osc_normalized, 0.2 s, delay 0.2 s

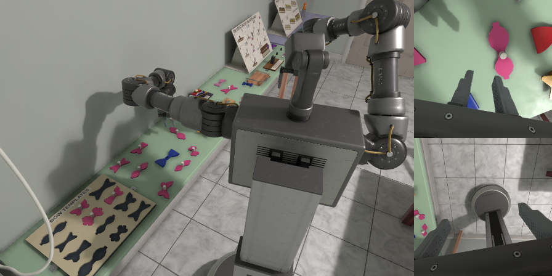R 456 11 1310, 0 0 -100, 0 -100 0, 110. L 413 599 1004, 1 1 -100, 51 -86 0, 32. Base. Camera -660 65 1953, 72 22 -66, 29 -96 0

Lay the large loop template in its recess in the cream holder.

[0.000, 0.000, 0.000, 0.000, 0.000, 0.000, -1.00, 0.047, -0.024, -0.114, -0.005, 0.008, -0.032, 0.42, 0.000, 0.000, 0.000]
